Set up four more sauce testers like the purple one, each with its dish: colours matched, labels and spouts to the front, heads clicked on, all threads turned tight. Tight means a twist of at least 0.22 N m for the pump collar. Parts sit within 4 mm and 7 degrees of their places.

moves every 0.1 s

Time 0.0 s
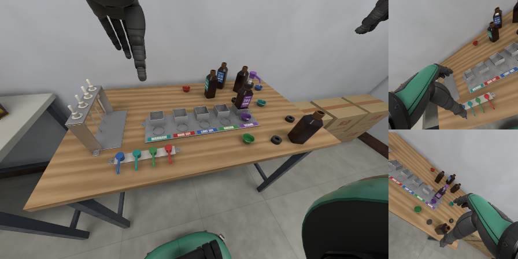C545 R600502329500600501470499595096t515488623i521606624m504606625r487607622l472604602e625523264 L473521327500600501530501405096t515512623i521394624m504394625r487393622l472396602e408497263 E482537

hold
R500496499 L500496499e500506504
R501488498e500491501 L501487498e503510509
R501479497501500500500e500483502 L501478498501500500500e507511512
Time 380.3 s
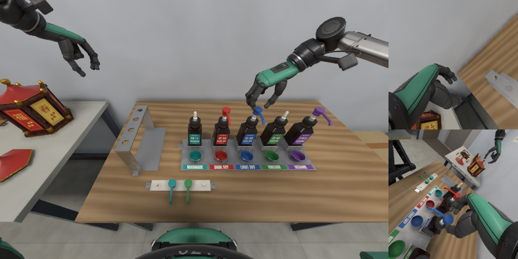C547 R558561344497600499400497496034t515522624i524571625m506571625r490540566l478539559e616522273 L409540367501600501479501402039t515480625i524426625m506426625r490460566l479461560e383511263 E500541

hold
hold
R500500500
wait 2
Rt500506500i500495500m500495500
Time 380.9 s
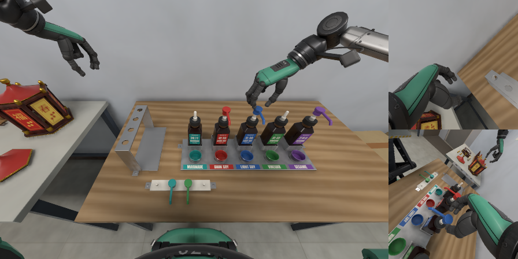C547 R558560344500600500400500496033t515523624i524571625m506571625r490540566l478539559e616520273 L409540367501600501479501402039t515480625i524426625m506426625r490460566l479461560e383511263 E500541

Rt500511500i500490500m500490500
Rt500511500i500489500m500489500
Rt501513497i499494499m500495498r500500499l501500499
Rt500501500i499499500m500499500r500499500l501500500
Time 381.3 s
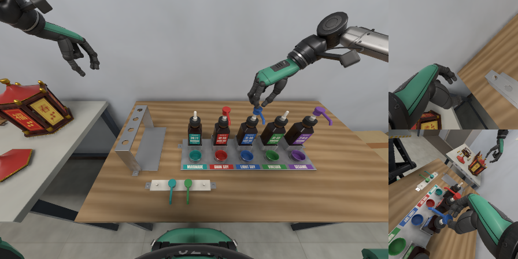C547 R558560344500600500400500496008t515537623i524560625m506560624r490540566l479539559e616520273 L409540367501600501479501402039t515480625i524426625m506426625r490460566l479461560e383511263 E500541

Rt501504498i499497499m500498499r500500499
Rt502521491i498488496m499489496r500500498l500500499
Rt500499500i500500501m500500501r500501500l500500501
Rt501510496i499496498m500496498r500500499l500500499
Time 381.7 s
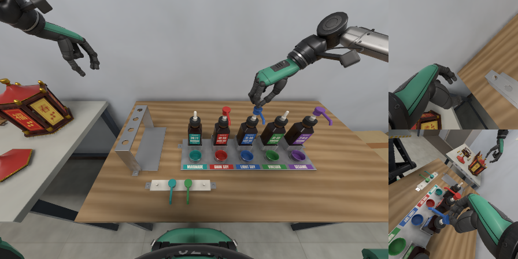C547 R558560344500600500400500496000t516543621i523556624m506556624r490540565l479539559e616520273 L409540367501600501479501402039t515480625i524426625m506426625r490460566l479461560e383511263 E500541

Rt499490504i501503501m501504502r500500501l500500501
Rt500503499i500498499m500497499r500500499l500500499
Rt501506498i500496499m500496499r500500497l500500497
R501502499501500500500t500493502i501502501m500503501r500500501l500500501
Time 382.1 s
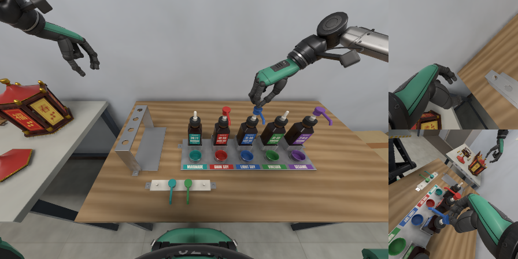C547 R558560344500600500400500496000t516545621i523555624m506554623r490540563l479539557e616520273 L409540367501600501479501402039t515480625i524426625m506426625r490460566l479461560e383511263 E500541

R501506499i501504502m500505503l500500502
R502509500t499491503r500500502l500500502
R502511500m500501501r500500501
R503514500
